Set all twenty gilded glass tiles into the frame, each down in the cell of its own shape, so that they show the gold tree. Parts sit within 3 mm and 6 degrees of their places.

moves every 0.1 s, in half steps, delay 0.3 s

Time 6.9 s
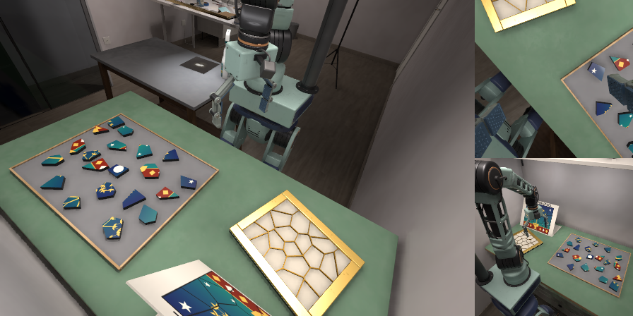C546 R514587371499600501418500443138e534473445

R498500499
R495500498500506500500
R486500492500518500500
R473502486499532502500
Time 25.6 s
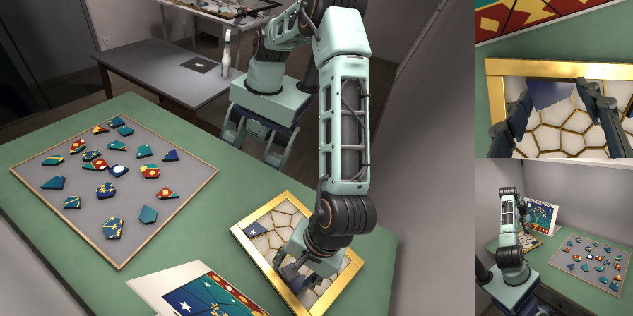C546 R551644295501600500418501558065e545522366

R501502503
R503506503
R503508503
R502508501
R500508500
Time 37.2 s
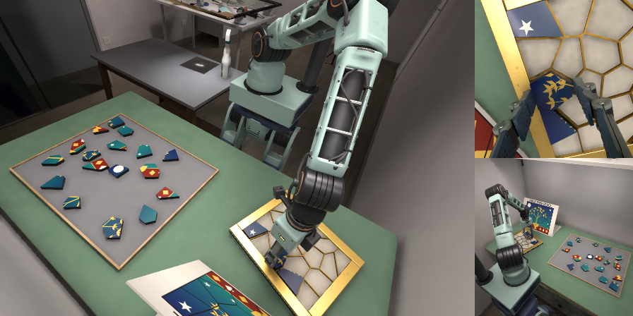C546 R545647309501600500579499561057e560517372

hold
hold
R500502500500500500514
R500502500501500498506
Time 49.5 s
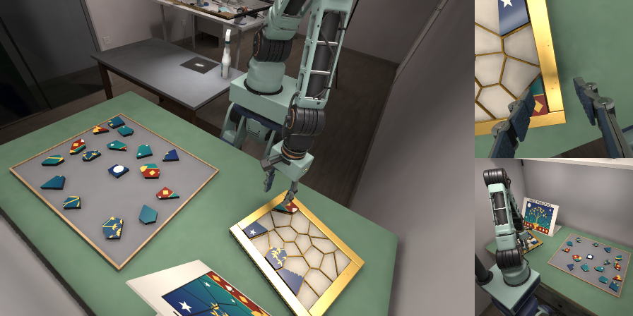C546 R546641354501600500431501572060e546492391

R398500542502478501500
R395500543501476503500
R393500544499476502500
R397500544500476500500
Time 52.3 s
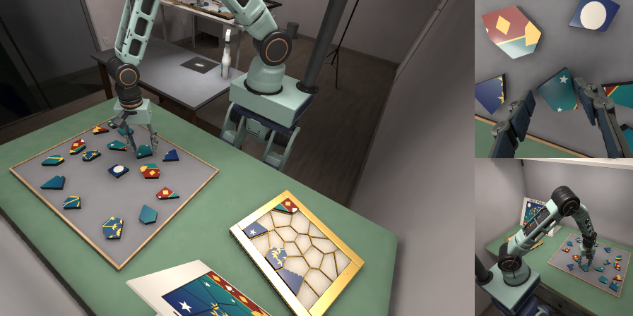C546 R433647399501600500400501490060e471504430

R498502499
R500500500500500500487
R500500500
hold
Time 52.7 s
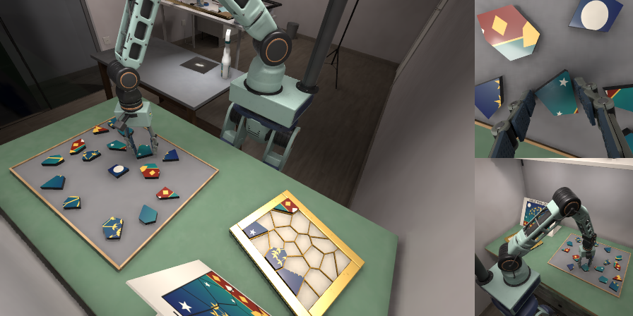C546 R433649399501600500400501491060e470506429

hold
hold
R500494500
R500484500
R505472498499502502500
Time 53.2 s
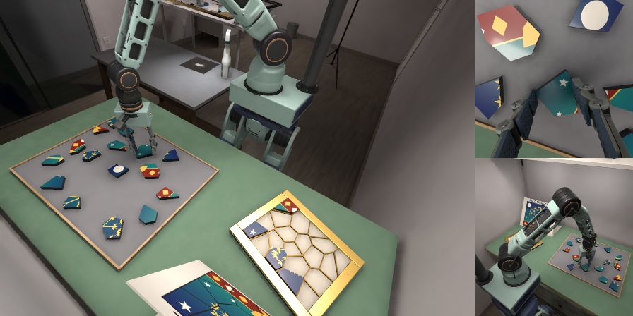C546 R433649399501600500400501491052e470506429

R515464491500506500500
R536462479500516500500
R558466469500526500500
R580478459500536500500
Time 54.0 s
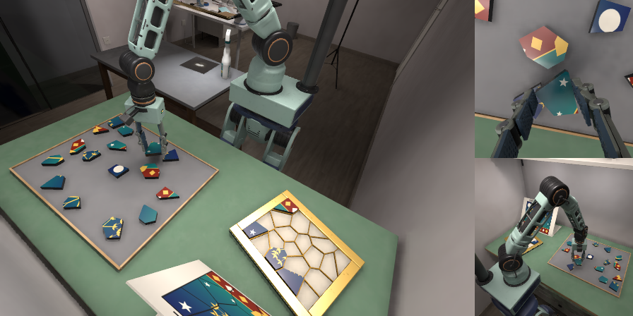C546 R445639392500600499400500510052e481496425

R598500447500546500500
R598498447498544499500
R601498446499546497500
R598500447501546498500
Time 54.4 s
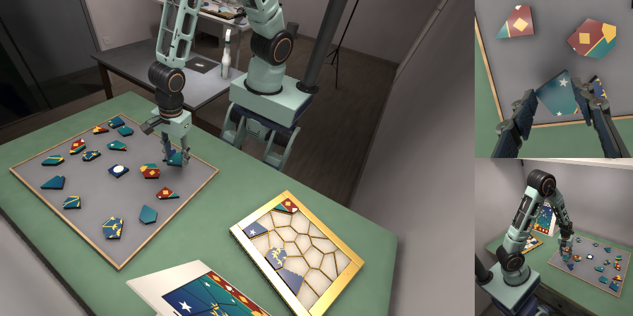C546 R469639380500600500412500547052e493492413

R598500447501546498500
R600500448500546500500
R600500448498546499500
R600500448498546499500
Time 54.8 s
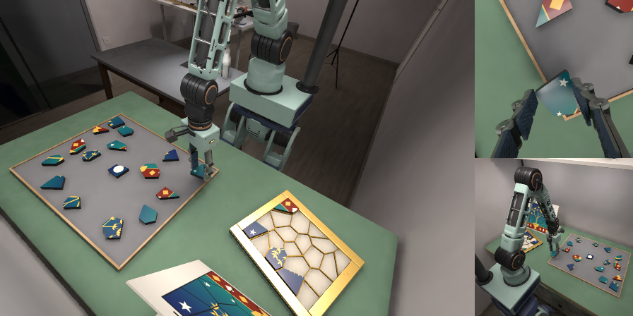C546 R490639369501600500433500574052e507490403

R597500449501544498500
R600500448501546498500
R601500446498546499500
R598504447498544499500
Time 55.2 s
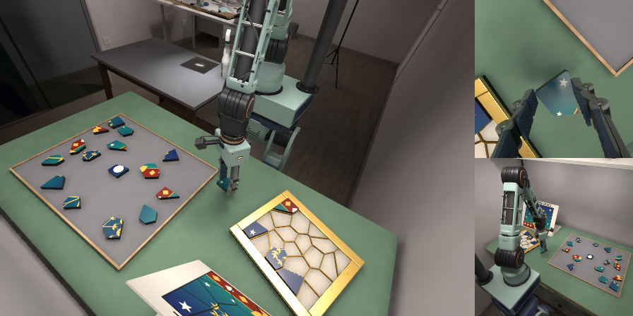C546 R509639359500600500458500591052e523490395

R597510449500544500500
R592516451500542500500
R582516460498538499500
R560512470498528499500
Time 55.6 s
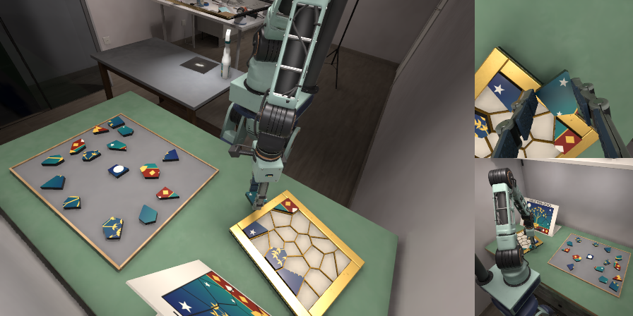C546 R531639348501600500492500600052e540493390

R537506481499518497500
R517502490
hold
R500500500
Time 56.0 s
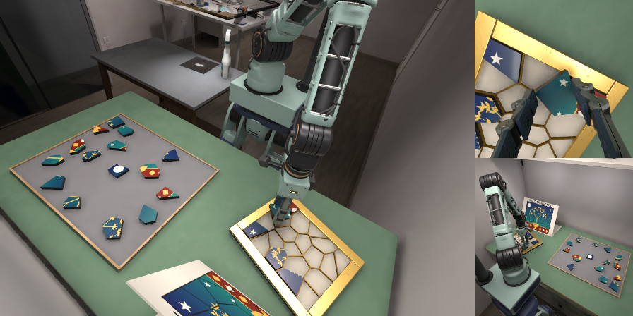C546 R548643340500600500519500598052e554498386

hold
hold
R498504499
R499508497499502502500
R499510497
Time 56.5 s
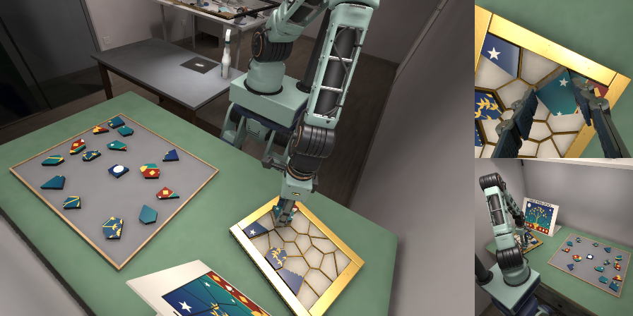C546 R550643338502600500523500597052e555499385

R500508500
R500508500
R500508500
R500510500
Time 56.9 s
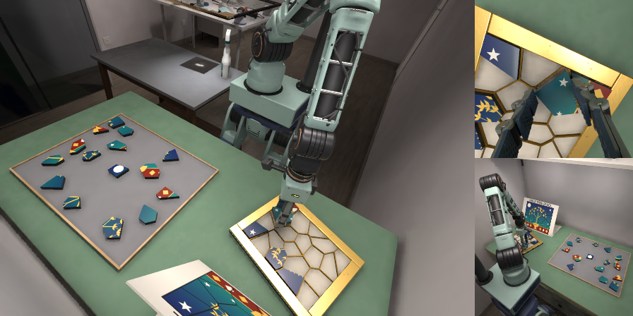C546 R550645338501600500524500597052e556500384

R500508500
R500504500
R500500500
hold
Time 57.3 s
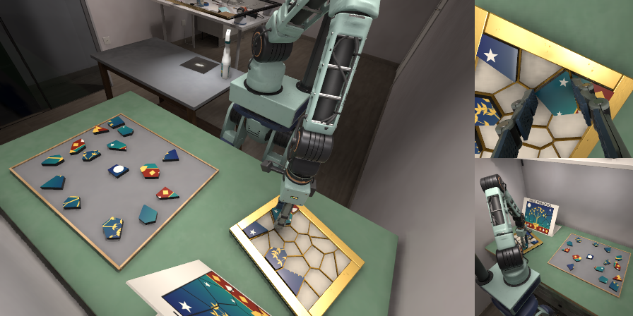C546 R550647338501600500524500597052e556501383

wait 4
R500500500500500500514
R500500500500500500506
hold
hold
hold
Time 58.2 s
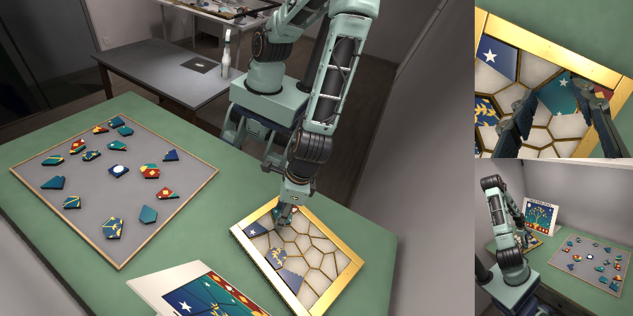C546 R550647338501600500524500597055e556501383

R501496498
R498490499
R490484502500496500500
R477480507500494500495
R451480516500488500500
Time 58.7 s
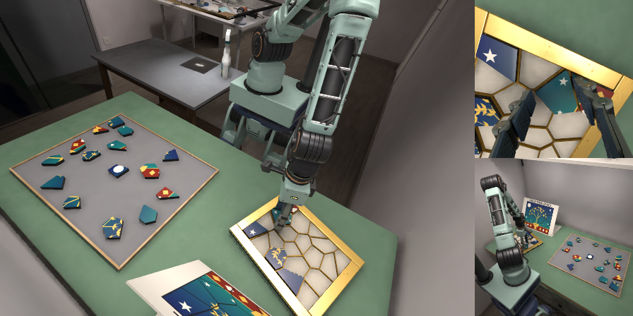C546 R550647338501600500524500597059e556501383

R429484521500482500500
R412492526502478501500
R403496527502476501500
R397498530500474500500
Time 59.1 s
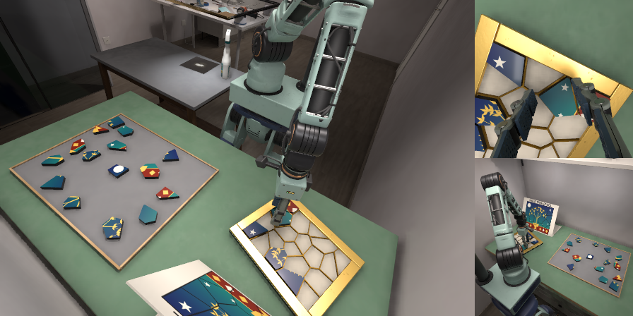C546 R544643339501600499518501598054e552498386

R397500530500474500500
R401500530500476500500
R402500528500474500500
R397500530502474501500
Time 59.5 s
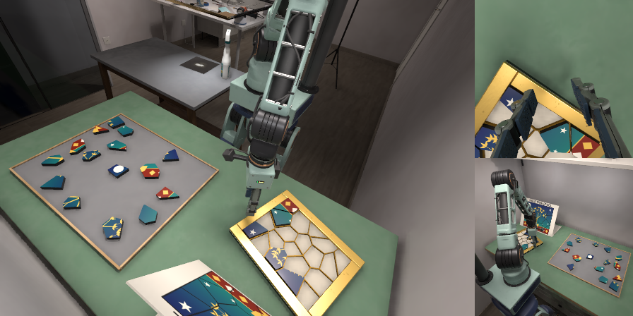C546 R527641344501600500503500600054e537495387

R397500530502474501500
R399500529499476502500
R401500530499476502500
R401500530500474500500
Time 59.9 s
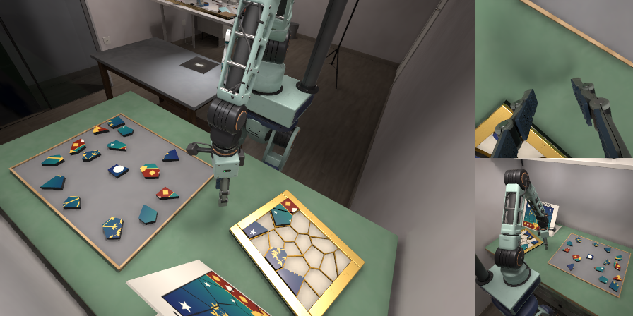C546 R505641351501600499483501599054e521495390

R397500530502474501500
R397500530499474502500
R401500530500474500500
R399500529500474500500
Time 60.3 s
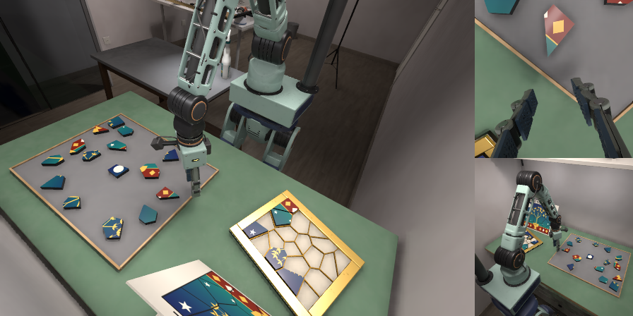C546 R480641358501600499462501593054e506496394

R401500530501476503500
R398500531501476503500
R401502530500476500500
R399506529500474500500
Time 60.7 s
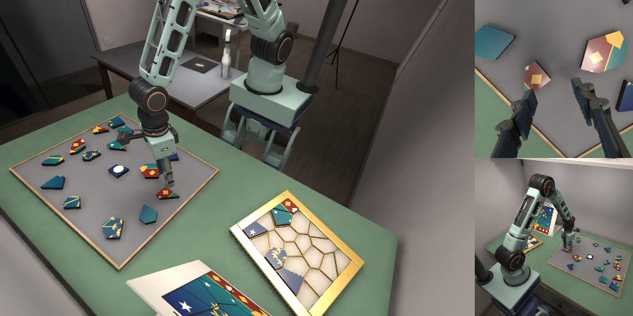C546 R458641364502600499445502583054e493499400

R399510529499474502500
R409514527499476502500
R419514525499480502500
R437512518499486502500
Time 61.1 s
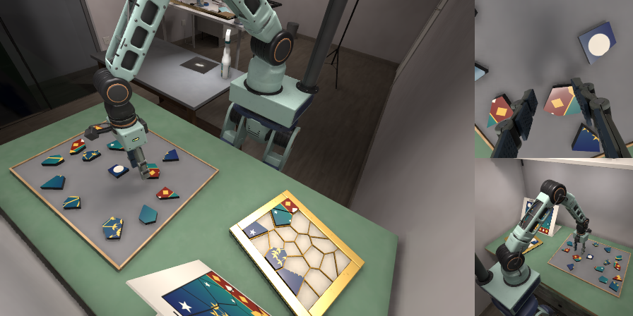C546 R436642370502600500430501571054e480506406

R463508510499490502500
R485502504
R495500502
hold
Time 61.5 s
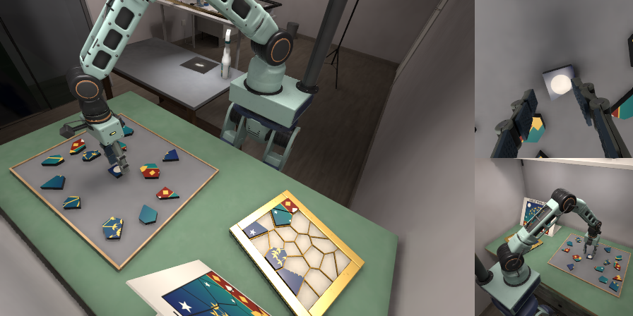C546 R419644375501600499420501561054e471514411

hold
R501510498
R502518501
R502520501
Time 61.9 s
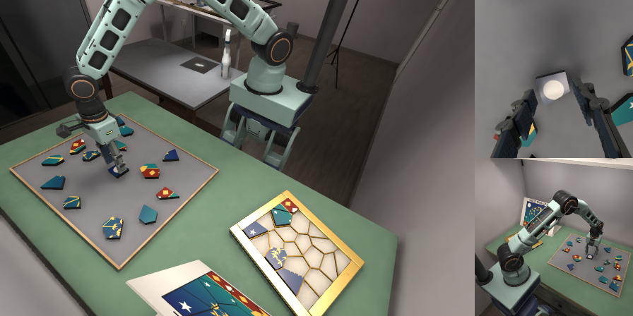C546 R416645376501600499418501558054e469515411

R500516500
R500512500
R500508500
hold
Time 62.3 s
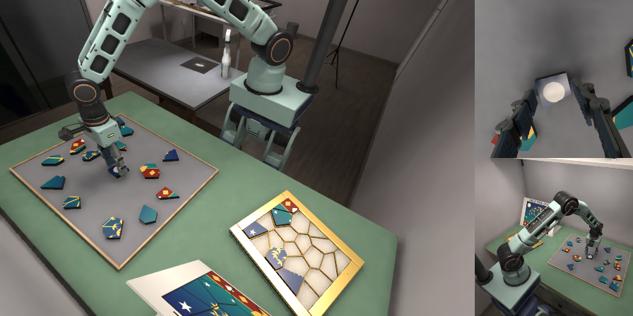C546 R416648376501600499419501558054e469516411

hold
R500500500500500500487
hold
hold
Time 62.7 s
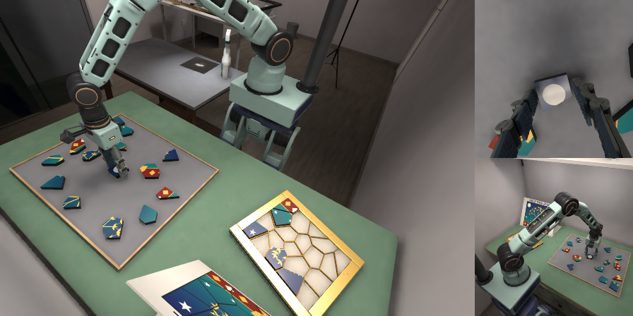C546 R416650376501600499419501558054e468518410

hold
R500498500
R500492500
R501484498
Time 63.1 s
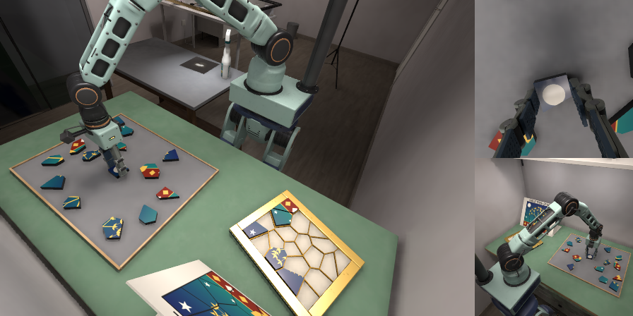C546 R416650376501600499419501558046e468518410

R506472496
R515464491500496500500
R534462478501490498500
R556466464501486498500
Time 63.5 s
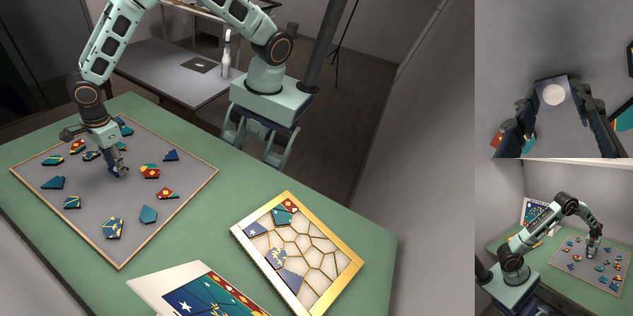C546 R416648376501600499419501558046e469516410

R574478452500482500500
R589488443500478500500
R595496439500476500500
R595500439501476498500
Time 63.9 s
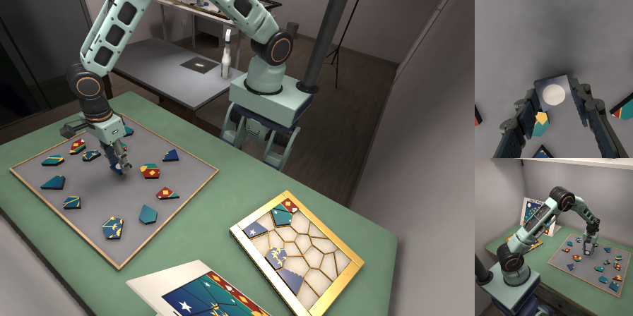C546 R424641372501600499415501553046e474510410

R593500439501476498500
R595500439500476500500
R595500439500476500500
R596500438498476499500
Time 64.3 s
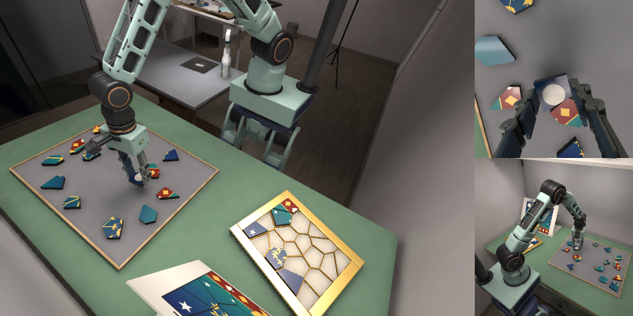C546 R441639361501600499408501539046e483505404

R595500439499476497500
R594500441501476498500
R595500439500476500500
R593500439500476500500
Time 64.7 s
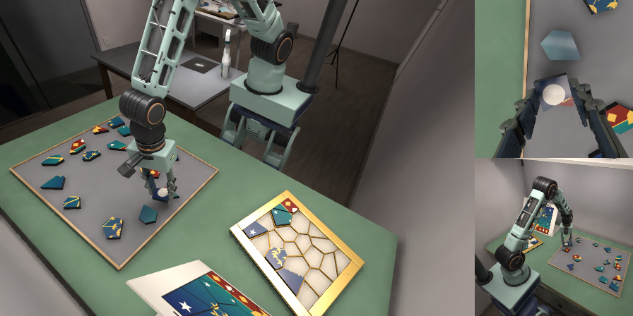C546 R464639346501600499402501520046e492503396

R593498439498476499500
R596498438498476499500
R597500440500476500500
R595500439500476500500
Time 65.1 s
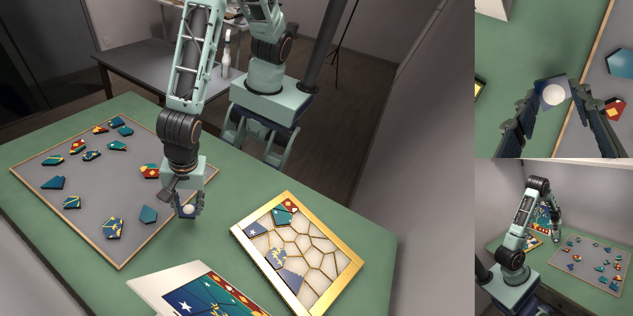C546 R485639333501600500400501502046e501503389

R596500438498476499500
R595500439498476499500
R594500441497476501500
R595500439498476499500e537532466
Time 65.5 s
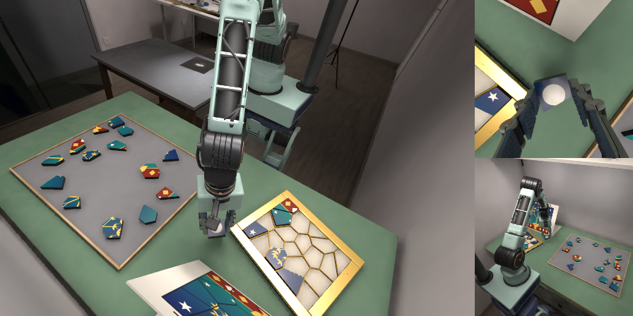C546 R506639320501600500401501483046e510506381

R595500439500476500500e538538464
R595502439500476500500e543542462
R598506438498476499500e548546462
R594512441497478501500e550554461
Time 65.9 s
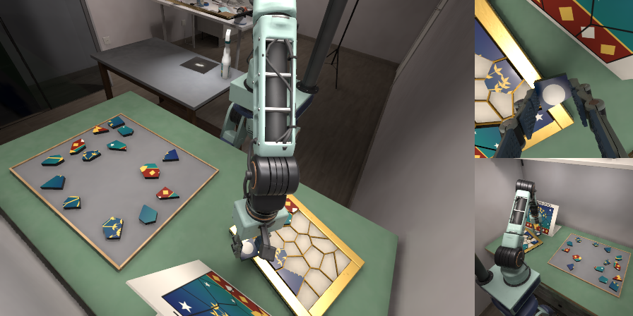C546 R526639307501600500406501466046e519512374

R589516443497478501500
R580516448498480499500
R556512464498486499500
R534508478498492499500
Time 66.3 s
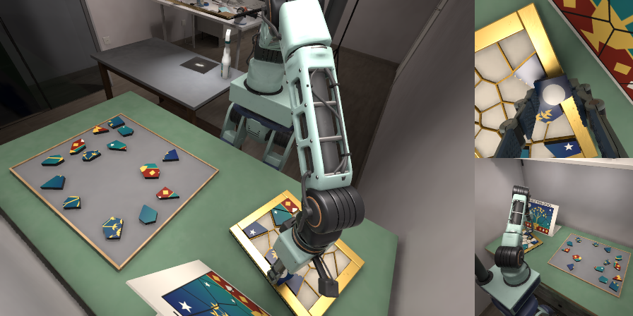C546 R547641294501600501413501450046e529523366

R515502491498496499500
R505500498498498499500
R500500500
hold
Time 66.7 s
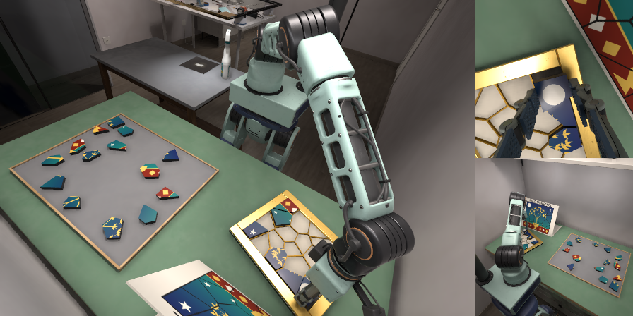C546 R559643286501600500419501441046e537533361

hold
R502504501
R504508502
R504510502
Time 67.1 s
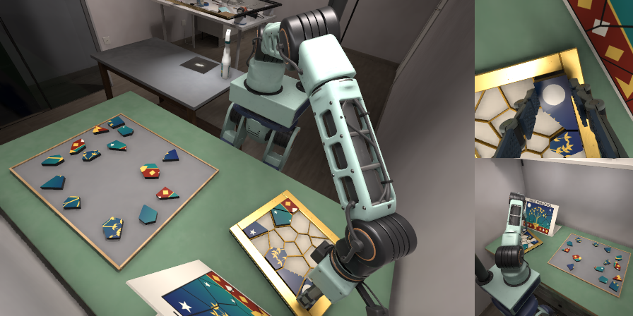C546 R561643286501600500420501440046e537533361

R502510501
R500510500
R500512500
R500510500
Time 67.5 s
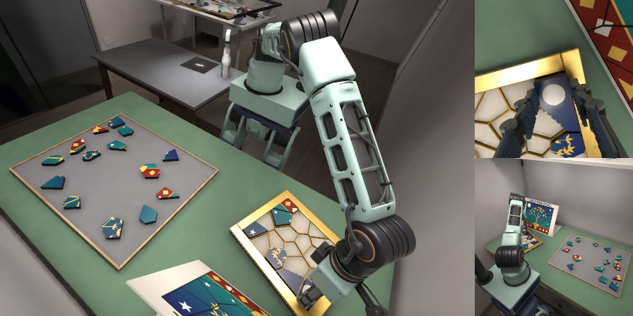C546 R561645286501600500420501440046e538534360

R500510500
hold
hold
hold
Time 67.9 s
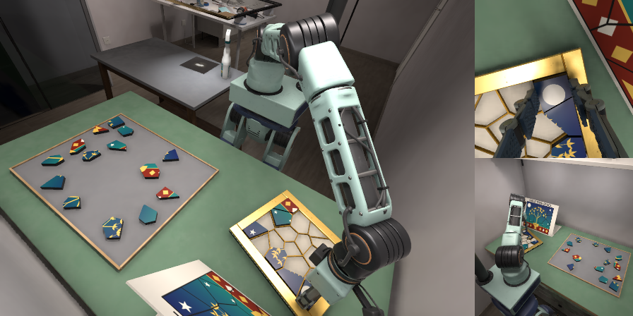C546 R561647286501600500420501440046e538535360

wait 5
R500500500500500500514
R500500500500500500506
hold
hold
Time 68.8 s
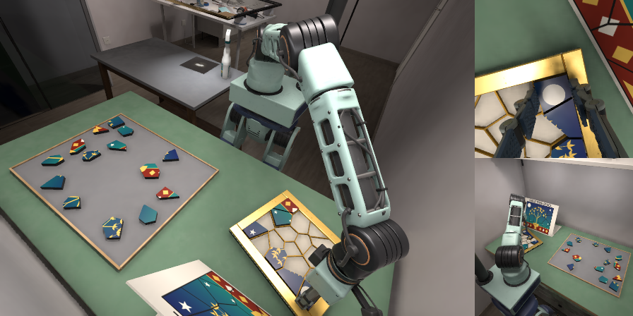C546 R561648286501600500420501440046e538536360

hold
R500496500
R497488501
R490480507500502500500
R480474515500506500523
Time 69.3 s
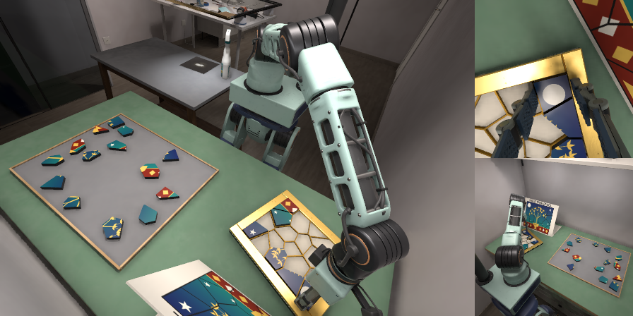C546 R561648286501600500420501440052e538536360

R459474532502510501500
R439478547502514501500
R423488560501520498500
R416496565501522498500
